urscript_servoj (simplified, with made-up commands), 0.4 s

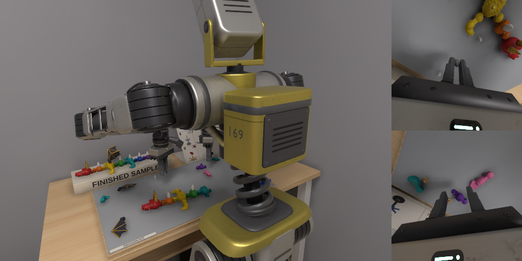R joints 74 41 -95 89 -102 74 0, 467 -196 77, 0 1 -100, -78 62 1, 43. L joints 75 24 -97 92 -104 78 -79, 430 66 88, 0 0 -100, -50 87 1, 12. Torso joints 431. Base. Camera -405 377 516, 83 -48 -27, -51 -86 -4
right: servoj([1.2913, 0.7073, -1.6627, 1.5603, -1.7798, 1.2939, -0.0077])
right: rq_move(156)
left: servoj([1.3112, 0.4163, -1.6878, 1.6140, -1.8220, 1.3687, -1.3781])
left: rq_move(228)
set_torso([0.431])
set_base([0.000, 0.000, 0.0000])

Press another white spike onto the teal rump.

right: servoj([1.2807, 0.6654, -1.6117, 1.1959, -1.7033, 1.2740, -0.1297])
left: servoj([1.2823, 0.2544, -1.7113, 1.7998, -1.8916, 1.4358, -1.0280])
left: rq_move(255)
